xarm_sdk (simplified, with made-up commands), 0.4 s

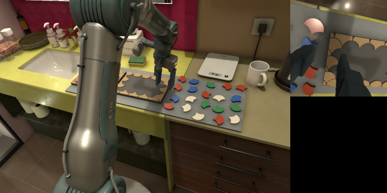R 590 56 924, 1 16 -99, 11 98 16, 44. Base. Camera -76 -242 1500, 65 37 -67, 40 -91 -12
arm.set_servo_cartesian([590.5, 56.2, 923.6, 170.6, -0.5, 173.6])
arm.set_gripper_position(414)
base.move(0.0, 0.0, 0.0)

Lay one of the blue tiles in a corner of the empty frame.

arm.set_servo_cartesian([598.9, 9.9, 870.0, 169.4, -0.2, 170.9])
base.move(0.1, 0.0, 0.0)
